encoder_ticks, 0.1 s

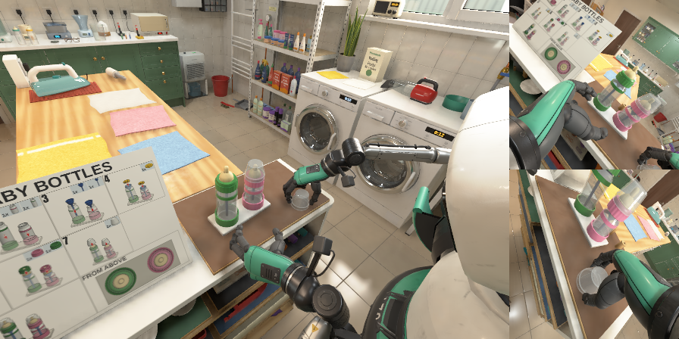R joints 123 104 -126 134 75 -48 4, 393 -301 889, 1 0 -100, 88 48 1, 51, tips 15 13 124, 24 80 125, 6 79 125, -10 41 64, -21 40 58. L joints 36 26 -79 136 -38 -90 145, 389 -65 960, 62 -71 -34, -75 -66 0, 70, tips 15 -5 125, 24 -90 126, 6 -90 126, -10 -41 66, -22 -39 60. Torso joints 233. Base. Camera 198 234 1420, 46 -64 -61, -78 -62 6
3442,3235,618,3568,2899,1501,2096,51,15,13,124,24,80,125,6,79,125,-10,41,64,-21,40,58,2460,2338,1151,3595,1621,1028,3693,70,15,-5,125,24,-90,126,6,-90,126,-10,-41,66,-22,-39,60,233,0,0,2048

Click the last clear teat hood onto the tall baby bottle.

3454,3242,660,3578,2934,1458,2091,36,17,37,120,23,67,124,6,68,123,-10,41,61,-21,39,56,2460,2339,1151,3596,1620,1028,3693,70,15,-4,125,24,-90,126,6,-89,126,-10,-41,66,-21,-39,60,233,0,0,2048
